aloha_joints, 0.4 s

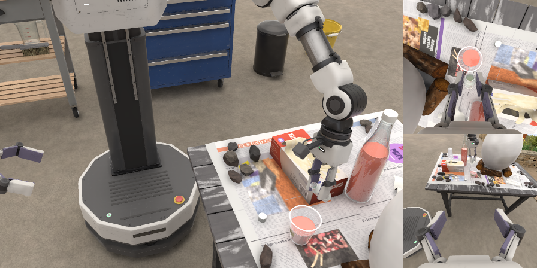R joints 113 19 77 62 -67 28, 646 -210 283, 13 88 -46, 99 -6 16, 96. L joints 98 15 45 14 -45 76, 739 378 157, 19 -16 -97, -97 -20 -15, 25. Torso joints 723. Camera 1215 -38 803, -74 21 -64, 27 96 0
[1.715, 0.270, 0.787, 0.239, -0.791, 1.333, 0.26, 1.972, 0.328, 1.350, 1.081, -1.170, 0.495, 1.00, 0.723]

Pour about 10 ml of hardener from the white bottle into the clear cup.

[1.592, 0.245, 0.546, 0.255, -0.902, 1.366, 0.21, 1.972, 0.328, 1.350, 1.081, -1.171, 0.494, 1.00, 0.723]
